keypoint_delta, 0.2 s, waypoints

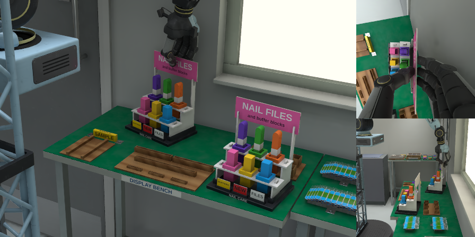R 6 578 1785, -11 96 24, 69 -10 72, 0, tips 0 -13 175, 30 9 178, 0 9 178, -30 9 178. Camera 1605, 1 41 91, 100 -2 0

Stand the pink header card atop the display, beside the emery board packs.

R502510501496500498496500498t500506497i500497499m500497499r500497499
